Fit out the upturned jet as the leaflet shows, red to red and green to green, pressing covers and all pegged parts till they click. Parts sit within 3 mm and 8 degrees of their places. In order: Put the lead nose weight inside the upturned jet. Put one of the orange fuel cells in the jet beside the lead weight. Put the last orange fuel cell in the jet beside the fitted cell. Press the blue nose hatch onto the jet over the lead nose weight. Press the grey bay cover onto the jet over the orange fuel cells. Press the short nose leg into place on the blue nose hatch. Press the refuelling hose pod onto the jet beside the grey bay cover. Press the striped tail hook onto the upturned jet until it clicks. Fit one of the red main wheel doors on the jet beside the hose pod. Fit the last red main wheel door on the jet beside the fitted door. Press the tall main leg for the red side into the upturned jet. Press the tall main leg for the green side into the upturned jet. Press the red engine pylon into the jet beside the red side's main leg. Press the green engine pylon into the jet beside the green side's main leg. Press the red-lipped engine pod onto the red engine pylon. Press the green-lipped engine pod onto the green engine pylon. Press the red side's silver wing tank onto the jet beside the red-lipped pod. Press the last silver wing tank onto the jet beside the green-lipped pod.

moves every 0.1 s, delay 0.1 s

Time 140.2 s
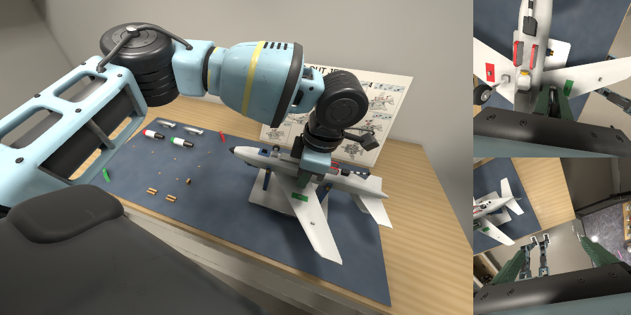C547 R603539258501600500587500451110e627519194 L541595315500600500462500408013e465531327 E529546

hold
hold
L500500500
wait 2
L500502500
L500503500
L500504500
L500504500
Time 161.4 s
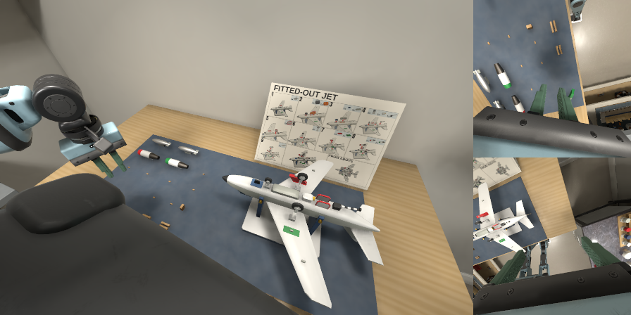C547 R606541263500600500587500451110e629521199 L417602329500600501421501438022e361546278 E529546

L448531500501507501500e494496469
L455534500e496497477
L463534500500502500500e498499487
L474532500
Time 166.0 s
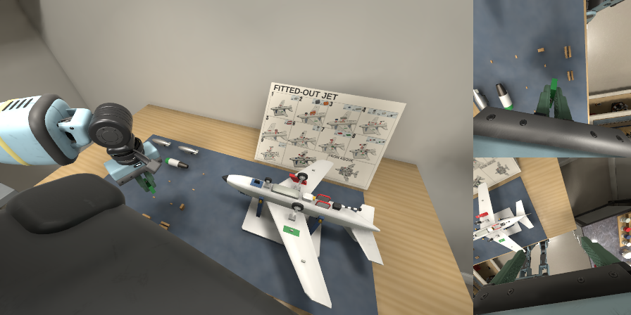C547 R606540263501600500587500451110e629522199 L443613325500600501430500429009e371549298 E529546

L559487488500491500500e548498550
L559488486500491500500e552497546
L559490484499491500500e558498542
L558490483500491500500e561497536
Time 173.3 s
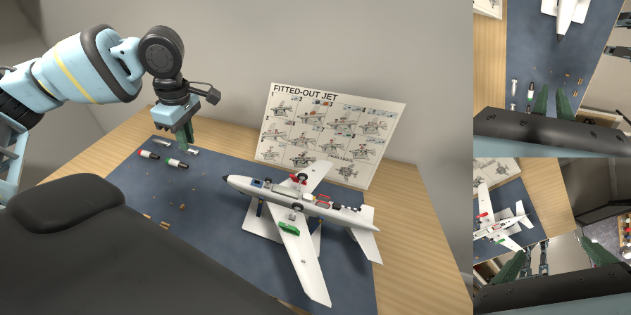C547 R606541263501600501587500451110e629522199 L467585341500600500463500407016e394545321 E529546

L450519535
L450521535
L451523535
L452526535
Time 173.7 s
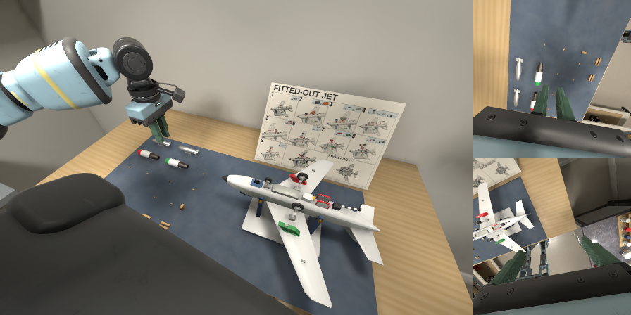C547 R606541263501600501587500451110e629522199 L445593356500600500463500407016e382548312 E529546

L454528534
L455532532
L458535530
L465537526
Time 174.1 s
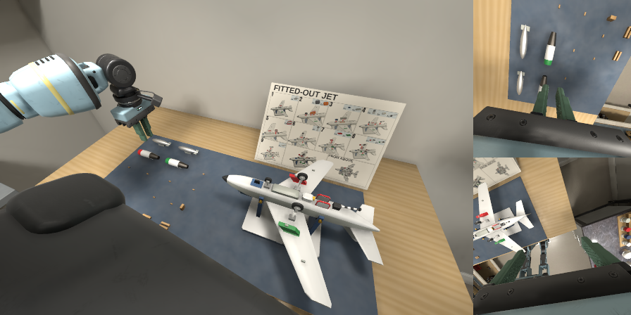C547 R606541263501600501587500451110e629522199 L424606371500600499462499407016e379550309 E529546

L473536521
L482532515e506504505
L490528509e505503504
L497521505e504503503
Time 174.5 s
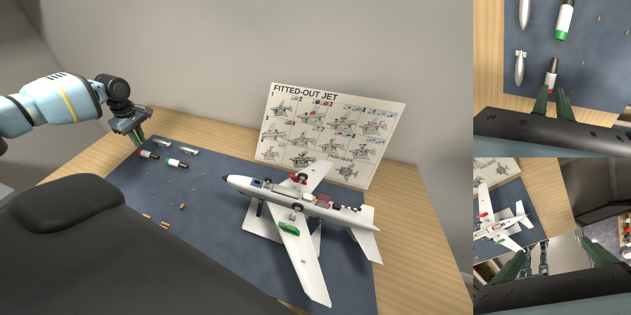C547 R606541264501600501587500451110e629522199 L410622381500600499462499407016e381553311 E529546

L499515502501499500500
L500506501
hold
hold
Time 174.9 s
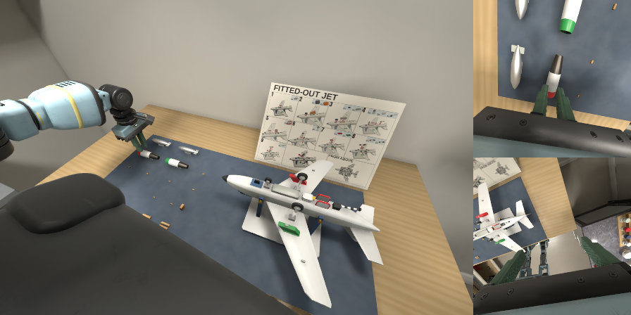C547 R606541263501600501587500451110e629522199 L409628382500600500463500407016e382554312 E529546

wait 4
L500500500500500500522
hold
hold
hold
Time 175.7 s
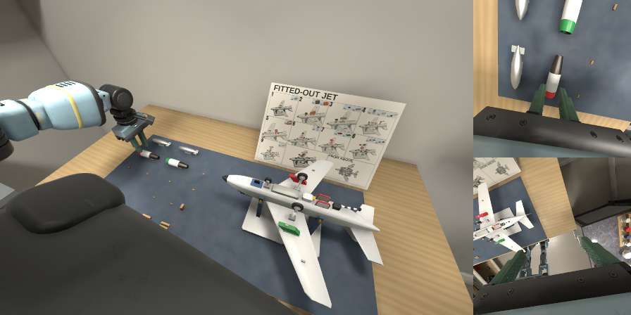C547 R606541263501600500587500451110e629522199 L409628382500600501463500407032e382554312 E529546

hold
hold
L500502500
L500506500
L500511500
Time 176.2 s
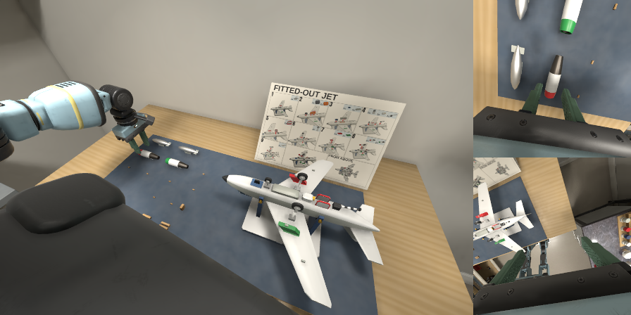C547 R606541263501600501587500451110e629522199 L409629382500600501463500407038e382554312 E529546

L501515500
L501515500
L500512500
L499508500
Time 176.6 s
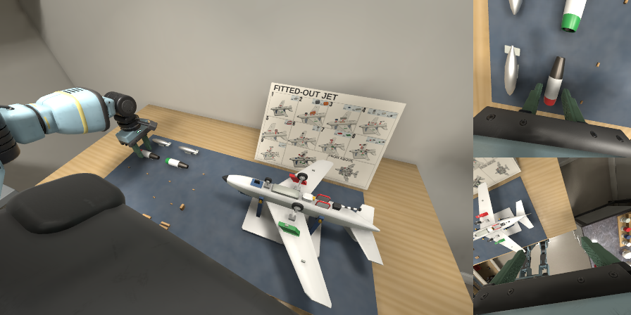C547 R606541263501600500587500451110e629522199 L409635382500600500463500407038e384556313 E529546

L500506500
L500504500
hold
hold
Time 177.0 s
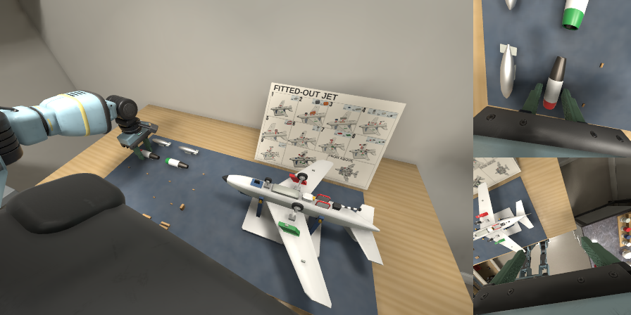C547 R606541263501600501587500451110e629522199 L409637382500600500463500407038e384557313 E529546

L501500499500501500462
hold
L500500500
hold
hold
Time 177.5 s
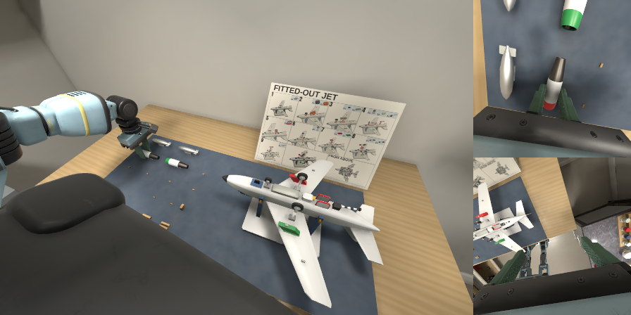C547 R606541263501600501587500451110e629522199 L409637382500600500462500407025e384557313 E529546

hold
L500498500
L500494500
L500490500
L501487499
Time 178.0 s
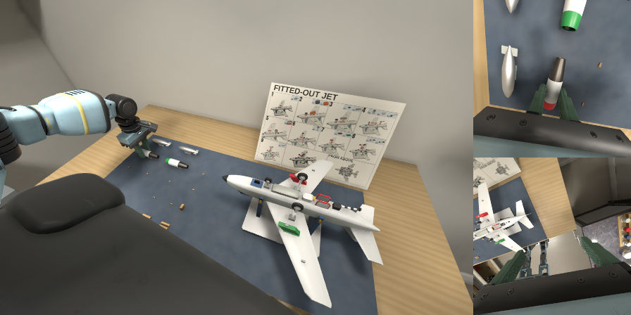C547 R606541263501600500587500451110e629522199 L410635382500600500462500407025e384556313 E529546

L507481497
L517475494
L532472489
L545472484
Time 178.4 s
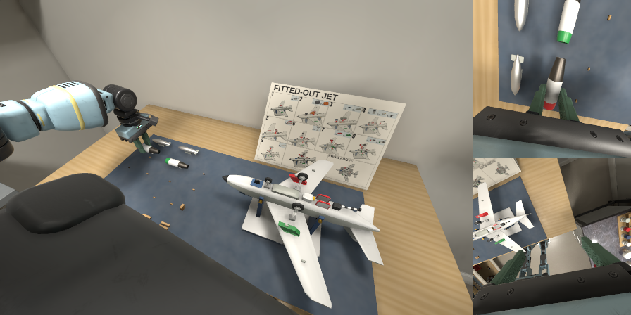C547 R606541263501600500587500451110e629522199 L415626380500600501462501407025e382554312 E529546

L552475481
L555478480499500500500e511495511
L556481479e515495514
L557483479e520497517
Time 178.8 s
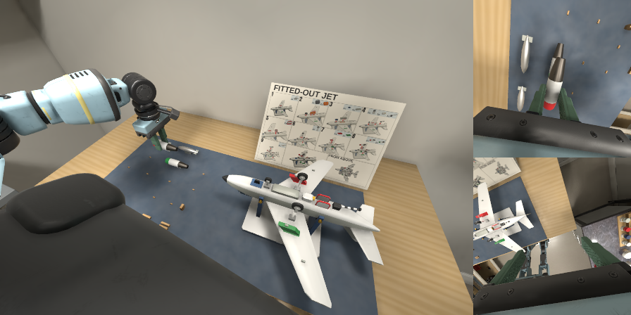C547 R606541263501600500587500451110e629522199 L438615371499600501462501407025e385552314 E529546

L557485479
L558486479
L558487479
L559487479
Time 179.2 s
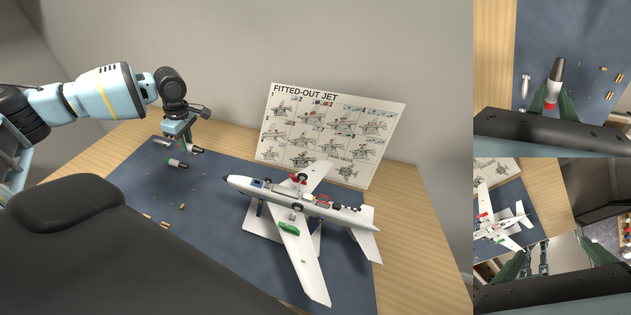C547 R606541264501600500587500451110e629522199 L464609361500600501463501407025e395552322 E529546

L558489479e538496520
L558490479e543495519
L558491478e546497517
L559493478e549497514
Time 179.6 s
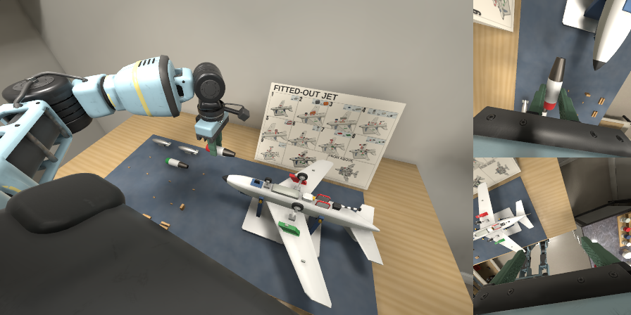C547 R606541263501600500587500451110e629522199 L489604352500600501463501407025e412551330 E529546

L559494478
L559494479500500500500
L557497479
L555498480e553497500
